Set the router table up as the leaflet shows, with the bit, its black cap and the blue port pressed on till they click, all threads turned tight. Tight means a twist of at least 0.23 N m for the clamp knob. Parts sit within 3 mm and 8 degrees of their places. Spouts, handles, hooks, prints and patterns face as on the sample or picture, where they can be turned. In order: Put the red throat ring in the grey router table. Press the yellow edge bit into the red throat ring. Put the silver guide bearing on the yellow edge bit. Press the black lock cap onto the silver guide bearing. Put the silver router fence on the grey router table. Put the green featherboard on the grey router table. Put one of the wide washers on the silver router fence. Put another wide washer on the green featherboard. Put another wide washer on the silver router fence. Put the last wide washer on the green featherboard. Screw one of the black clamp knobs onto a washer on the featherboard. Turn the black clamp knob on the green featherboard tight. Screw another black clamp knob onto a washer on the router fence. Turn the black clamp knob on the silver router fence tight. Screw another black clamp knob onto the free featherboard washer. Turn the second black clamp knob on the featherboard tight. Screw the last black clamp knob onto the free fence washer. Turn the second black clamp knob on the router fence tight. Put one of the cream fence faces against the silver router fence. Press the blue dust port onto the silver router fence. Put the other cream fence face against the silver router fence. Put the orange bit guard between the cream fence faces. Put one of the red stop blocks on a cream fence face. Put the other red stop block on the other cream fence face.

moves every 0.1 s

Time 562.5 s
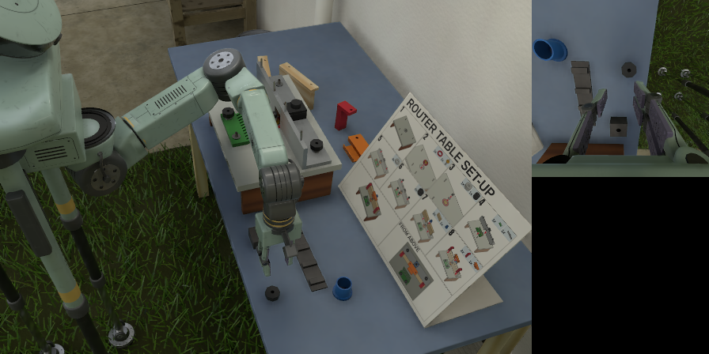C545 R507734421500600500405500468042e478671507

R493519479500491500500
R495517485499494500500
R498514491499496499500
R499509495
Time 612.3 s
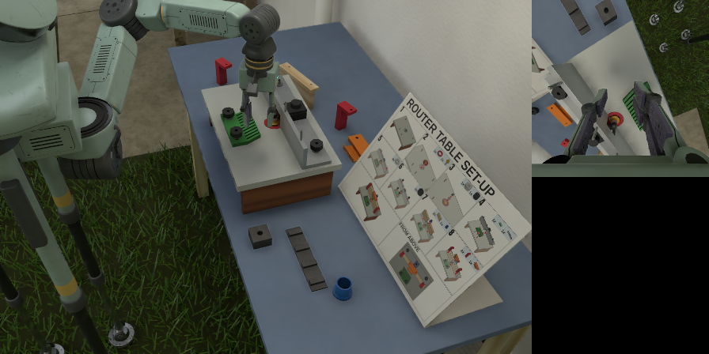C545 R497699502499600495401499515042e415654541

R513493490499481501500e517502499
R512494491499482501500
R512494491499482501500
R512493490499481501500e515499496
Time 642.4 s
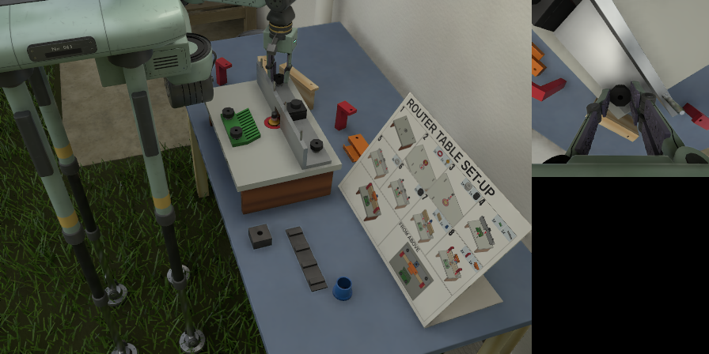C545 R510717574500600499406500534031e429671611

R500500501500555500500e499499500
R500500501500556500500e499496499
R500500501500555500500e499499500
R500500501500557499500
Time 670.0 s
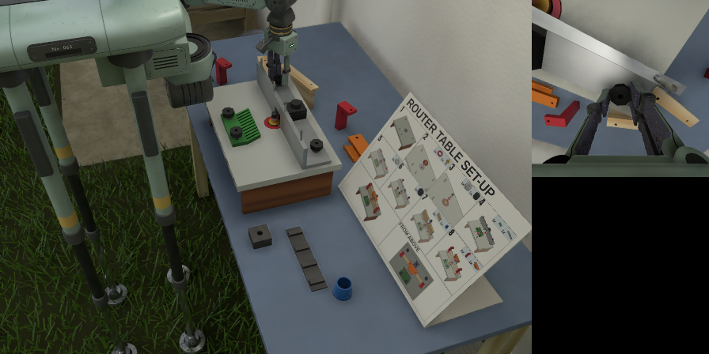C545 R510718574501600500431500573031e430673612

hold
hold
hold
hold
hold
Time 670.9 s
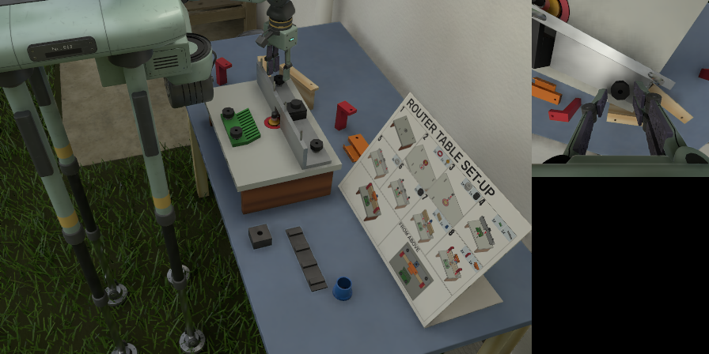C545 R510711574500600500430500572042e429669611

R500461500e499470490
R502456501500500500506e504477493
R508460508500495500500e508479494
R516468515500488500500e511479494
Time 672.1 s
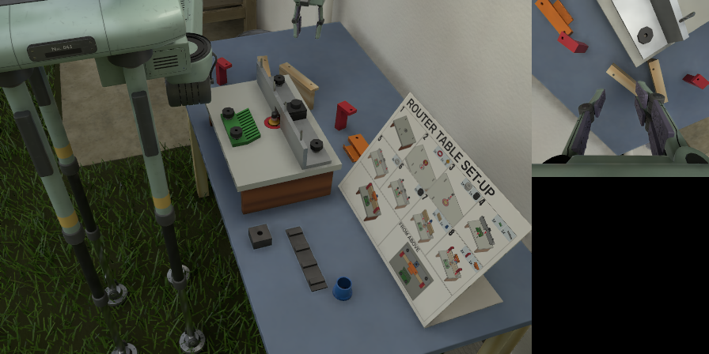C545 R531691595500600500403500525048e444653608

R515500514500489499500
R512500512501491499500
R509501509501493500500
R507501507500495500500
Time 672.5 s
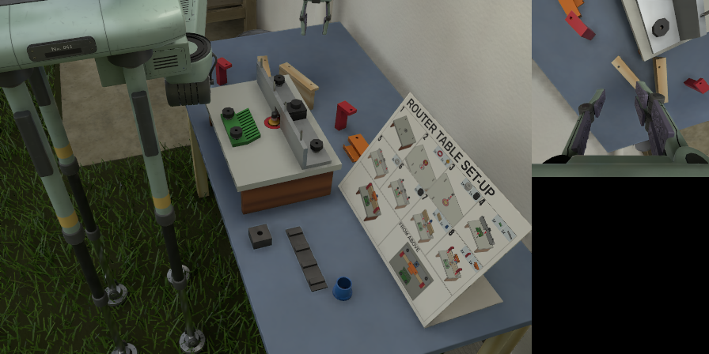C545 R536692600499600500401500513048e449652608

R505500504500497499500
R503500502
R501500501500499500500
hold
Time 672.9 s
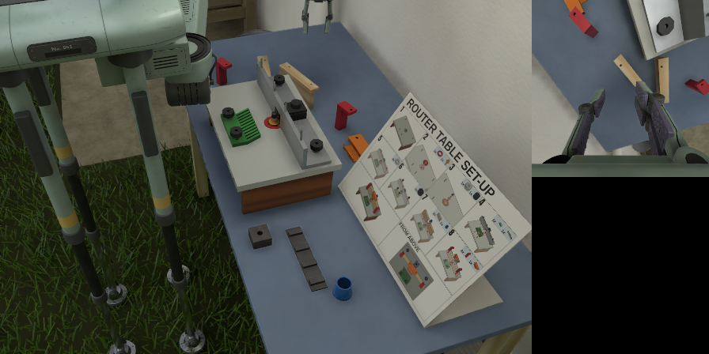C545 R537692600500600499401500510048e450652608

hold
hold
Re501505502
Re503511505
R500500500
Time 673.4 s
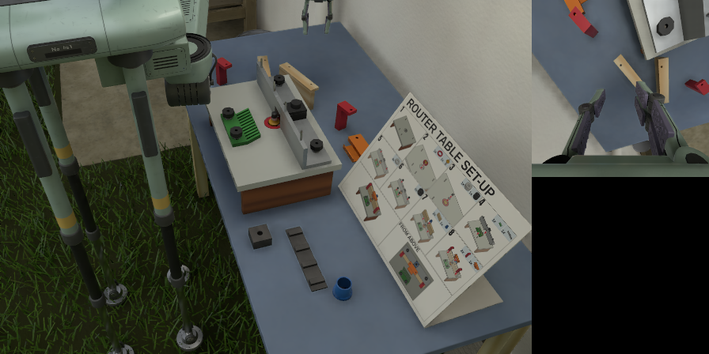C545 R537692601500600499401500510048e450654609

hold
hold
B498500500
B490498500
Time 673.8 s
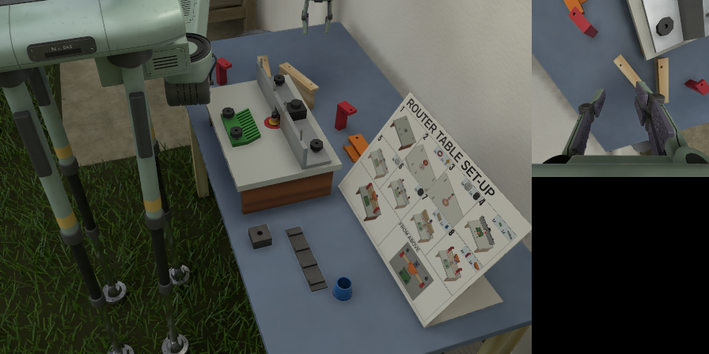C545 R537692600500600499401500510048e450655609

B476494500
B461491501
B449488501
B444487501
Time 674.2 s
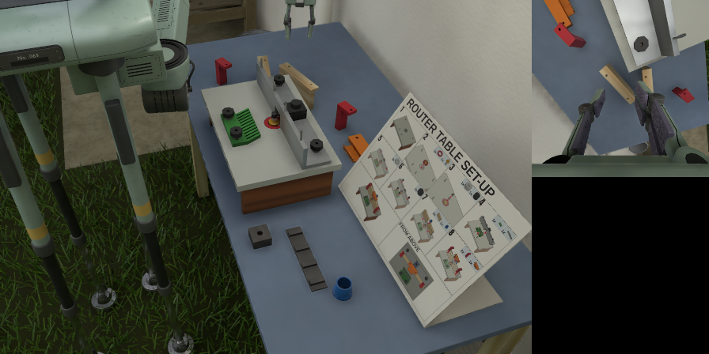C545 R521692592500600499401500510048e437655601

B442487501
B447488501
B456490501
B468492501
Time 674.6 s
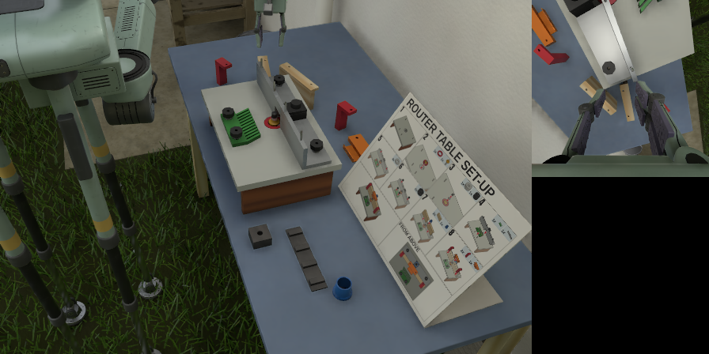C545 R503691581500600500401500510048e417655590

B482496501
hold
hold
hold
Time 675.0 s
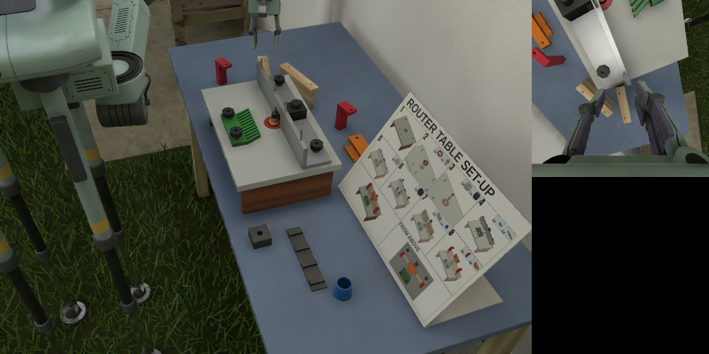C545 R500692580500600499400500510048e412655587

hold
hold
hold
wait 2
R502500502500498500500
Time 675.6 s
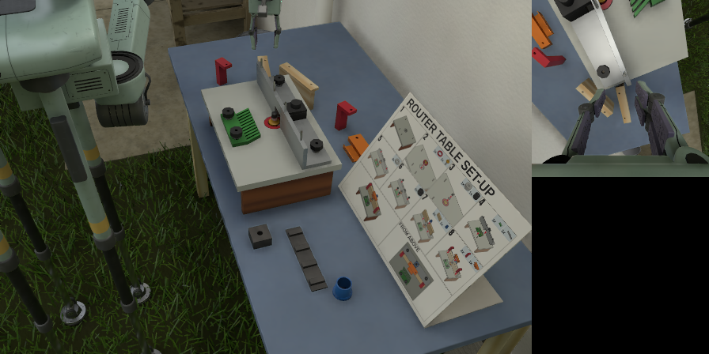C545 R499692580500600499400500510048e413655588

R505500505500496500500
R510503509500493500500
R514506512500491500500
R518512517500487500500
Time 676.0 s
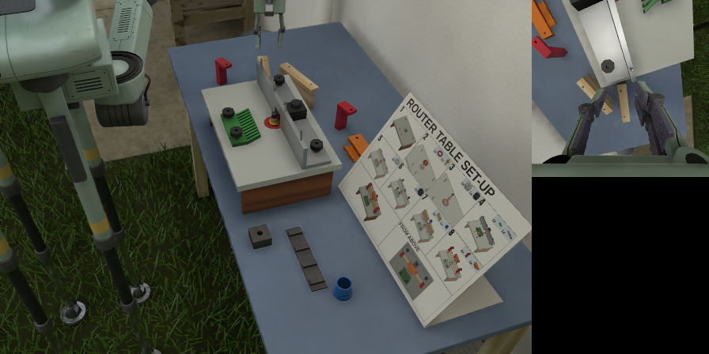C545 R503693583500600499400500500048e416655587

R521518521500484500500
R522522522501483500500
R524525523501482500500
R524526522501482500500
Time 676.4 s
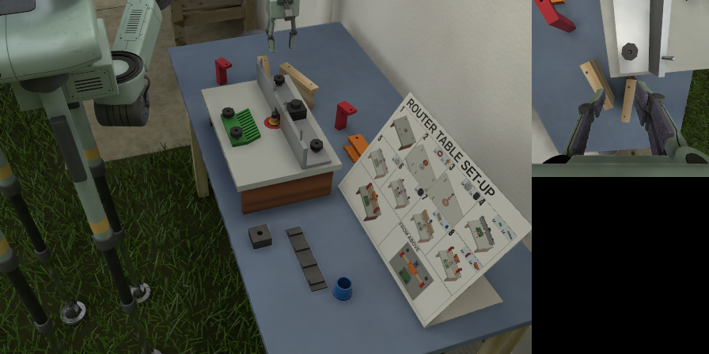C545 R512701592499600499403499476048e424658588

R525527523501482499500
R524527522501483499500
R522527521500484499500
R518529518500486500500
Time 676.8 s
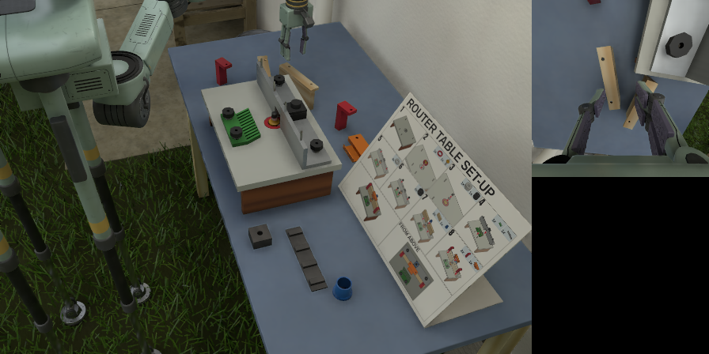C545 R523713602500600499412499452048e434664588

R514530513501489500500
R508528507501494499500
R503524503
R500520501
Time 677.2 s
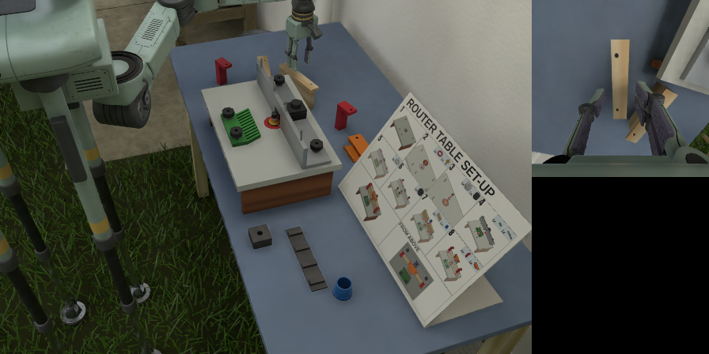C545 R526725605500600499418499443048e438670589

R500514500
R500508500
R500504500
R500502500
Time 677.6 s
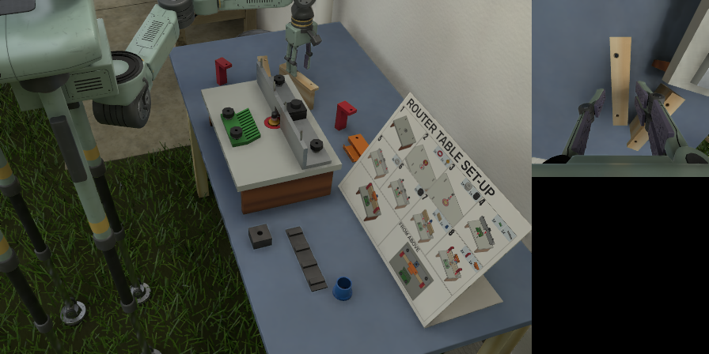C545 R527729605500600500418500443048e438672590

hold
hold
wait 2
R500504500
R500509500
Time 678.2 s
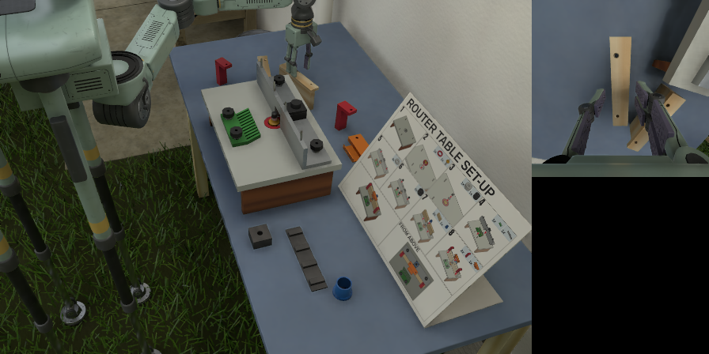C545 R527730605500600500417500443048e437672590

R500514500
R500517500
R500517500
R500514500
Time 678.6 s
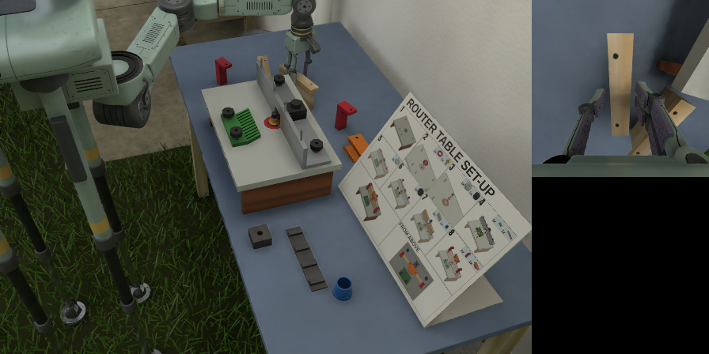C545 R526736605500600500417500444048e437675590

R500512500
R500508500501499500500
R500505500
hold
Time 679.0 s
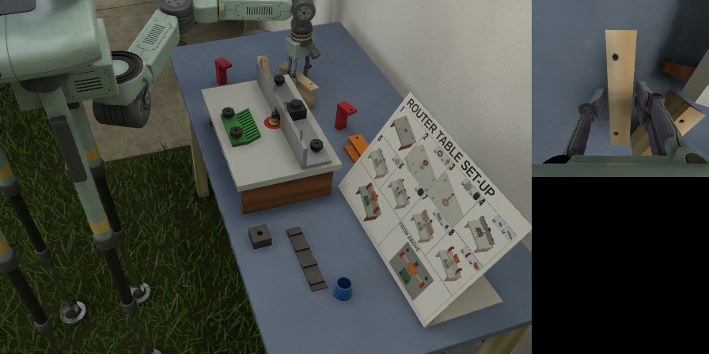C545 R527740605500600500418500443048e437677591

R500501500
R500500500500500500476
hold
R500500500
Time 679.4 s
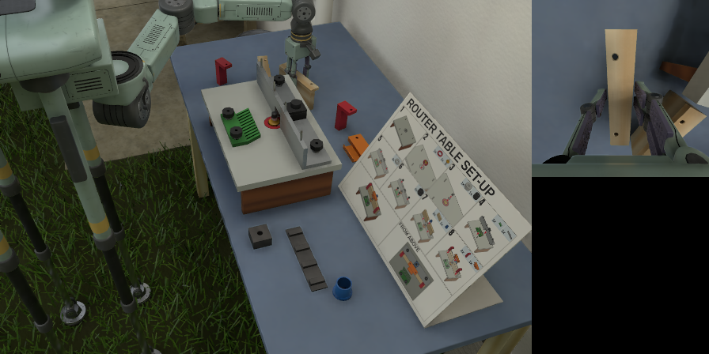C545 R527741605500600501418500443044e437677591

hold
hold
hold
hold
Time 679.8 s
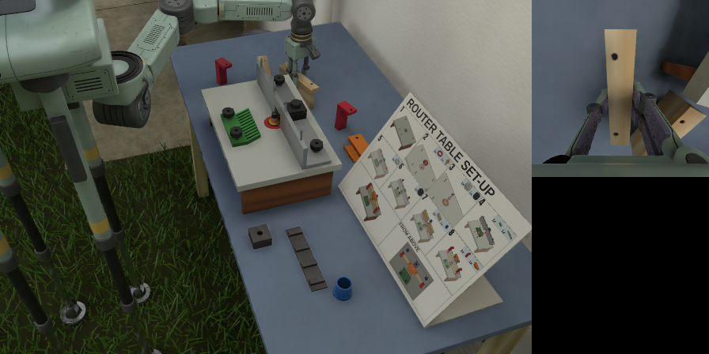C545 R526741605500600500418500443032e437677591

hold
R500500500500500500490
hold
hold
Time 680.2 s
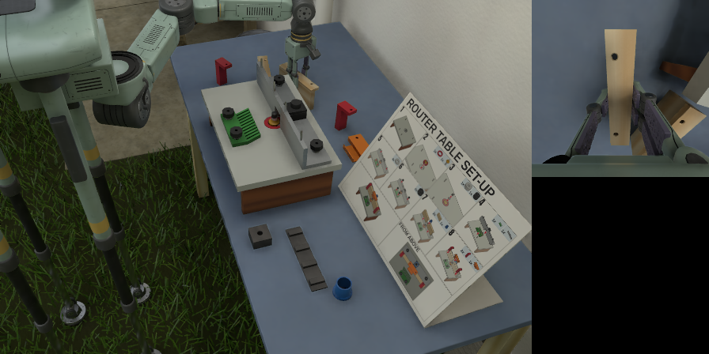C545 R527741605500600500418500443031e437677591

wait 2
R501494499
R502488498
R505478493500501500500
R508471486
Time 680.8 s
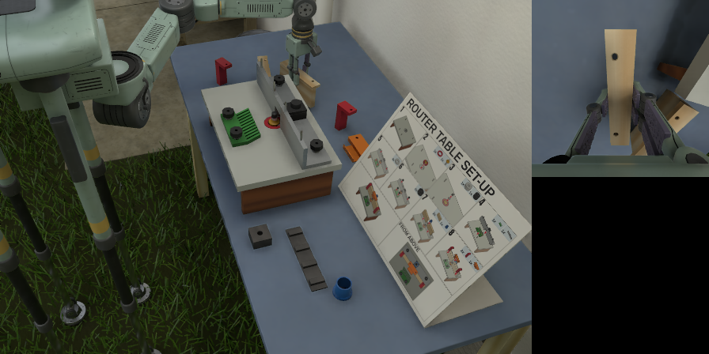C545 R527736604500600500418500443031e438674590

R513466477500502500500
R516464470500503500500
R516463464500503500500
R513464462500503500500
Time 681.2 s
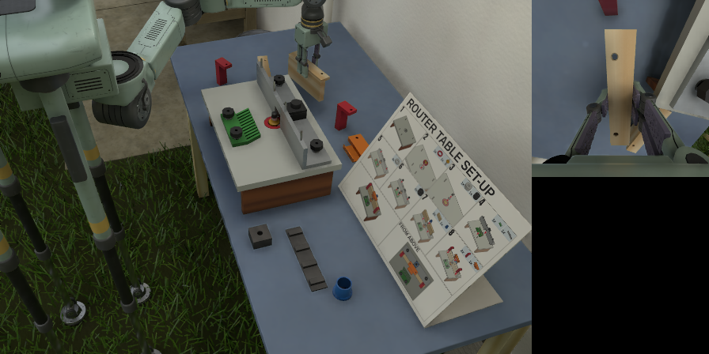C545 R533723594500600501416500446031e443667586

R509463461499503500500
R506463461499503500500
R502464459500503500500
R497466457500504500500
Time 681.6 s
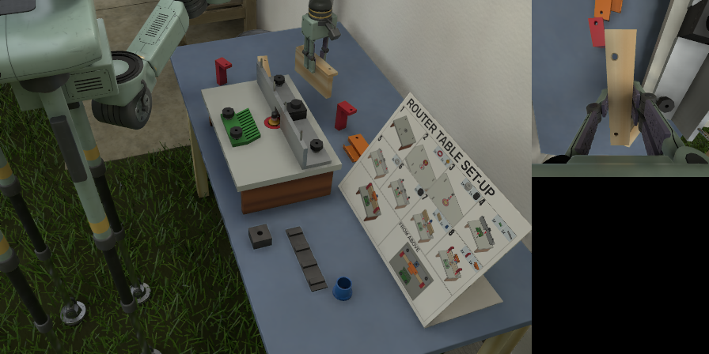C545 R536706575500600501413501450031e447659582

R492469455499504501500
R489472455499504501500
R486472455500504500500
R483473457500504500500e497488495
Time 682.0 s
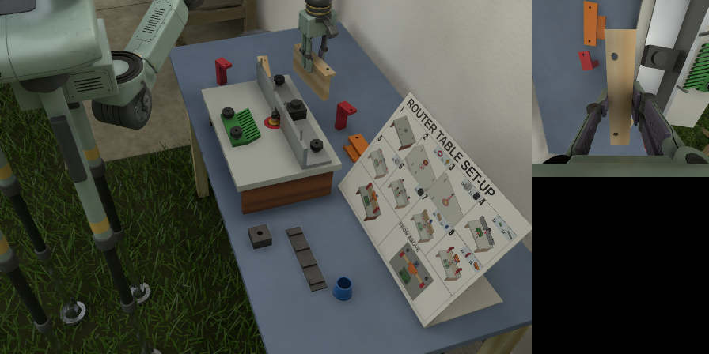C545 R532693556500600501411500455031e446651579

R480472457499504500500e500495497
R479474458499504501500
R478478457499504501500
R478482455500504501500
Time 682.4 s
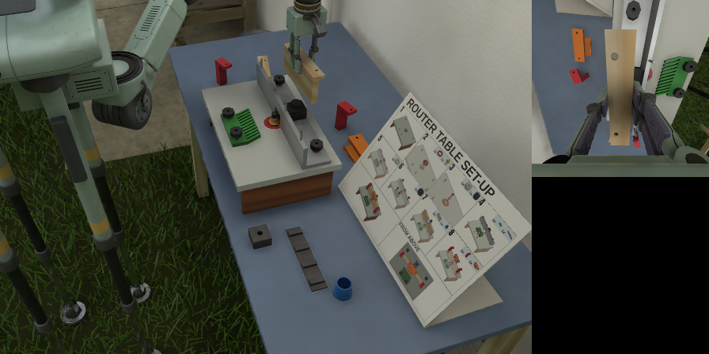C545 R523682537500600500408500461031e446647576

R478490453500504500500e506497496
R478497451499504500500e513505498
R480502450499504501500e515503495
R484505453499504501500
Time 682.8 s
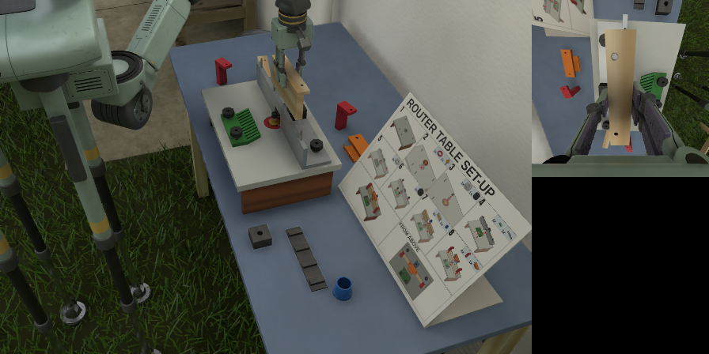C545 R514680517500600501406500466031e450646574

R489516463499504500500e514505495
R494528477e518522503
R499532491e514526507
R500530497
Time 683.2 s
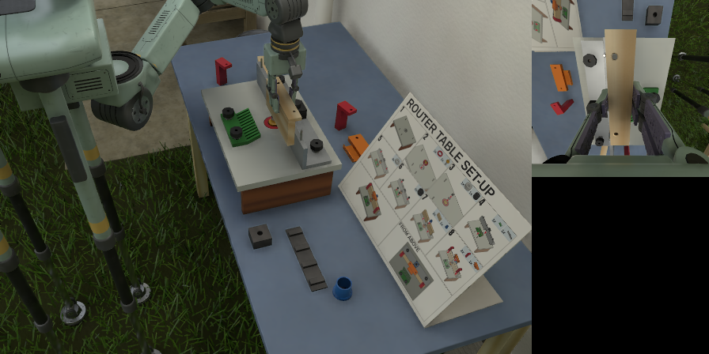C545 R511690506500600500405500470031e456652574

R500522499
R500516500
R500511501
R500506501
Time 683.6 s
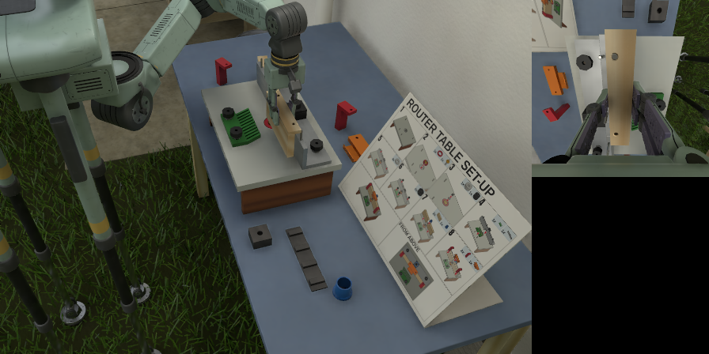C545 R511698506500600500405500470031e457656576

R500502500
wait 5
R500499500
hold
hold
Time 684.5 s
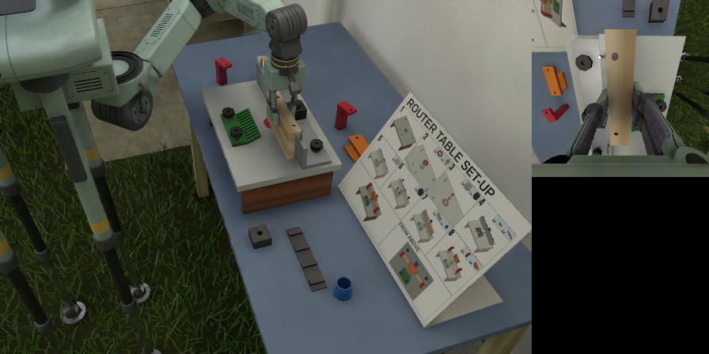C545 R511699506500600500405500470031e457656576

R505500502
R510501504501500500500
R511502505
R510503504
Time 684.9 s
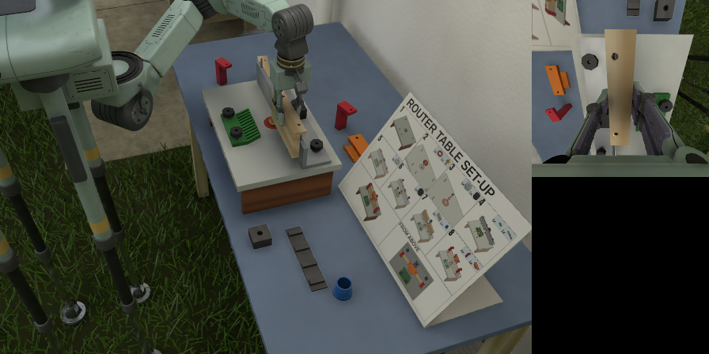C545 R514700507500600501405500470031e458656575

R506503502
R503502501
hold
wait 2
R500501500
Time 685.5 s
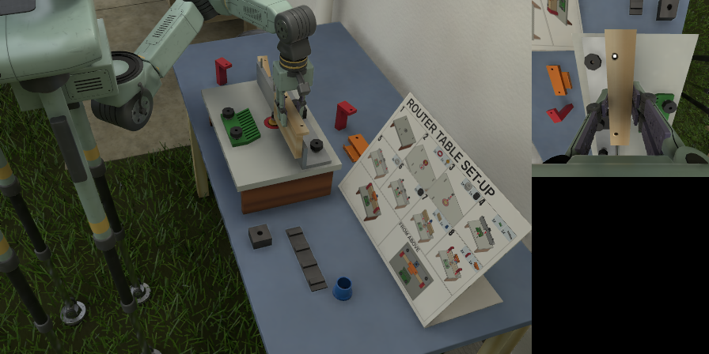C545 R516701508500600501405500470031e459657575

R499503500501500500500
R499504500
R500505500
R500505500
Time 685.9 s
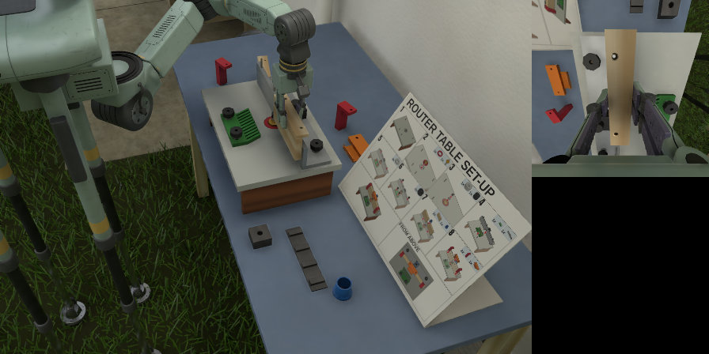C545 R516703508500600501405501470031e459657575

R500504500
R499505500
R500505500
R500505500
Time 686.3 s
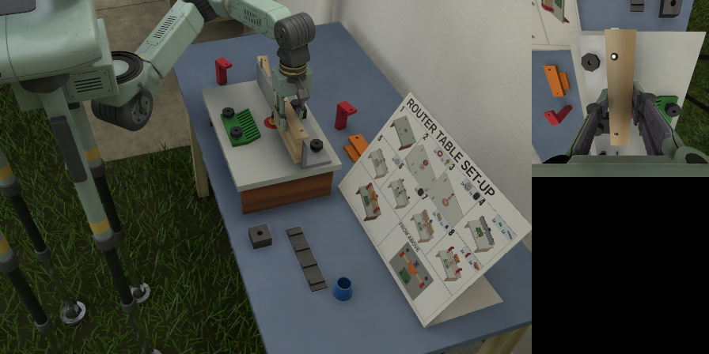C545 R516705508500600502405501470031e459658576

R500505500
R499504500
R499504500
R499505500
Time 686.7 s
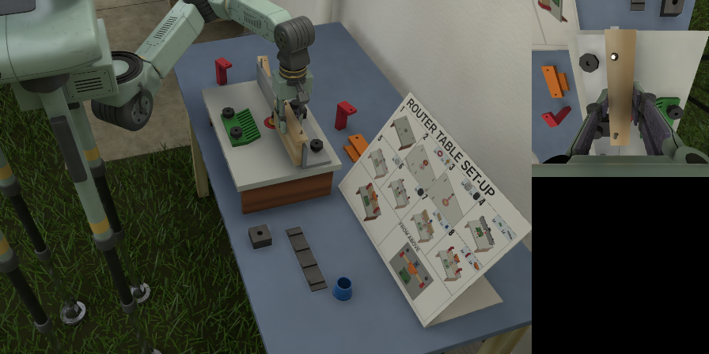C545 R516707508500600501405501470031e459659576

R500505500
R500505500
R499504500
R499503500
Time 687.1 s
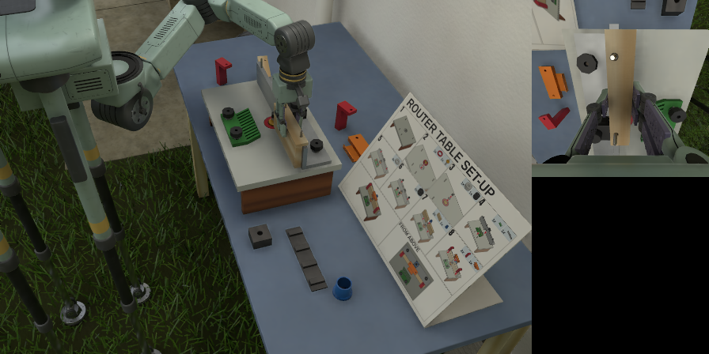C545 R516709508500600501405501470031e459660576

R499503500
hold
hold
hold
hold
